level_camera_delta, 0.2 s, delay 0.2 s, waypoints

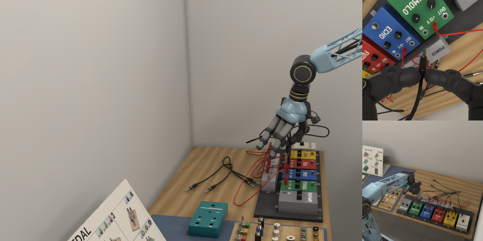R 347 532 1526, -13 97 20, -86 -1 -51, 4, tips 0 -15 159, 30 95 176, 0 12 160, -30 103 173. Base. Camera 722, -1 27 96, 100 5 0

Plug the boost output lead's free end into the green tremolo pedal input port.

R501554499500500499496t500513492m500480487r500505497 B499500500
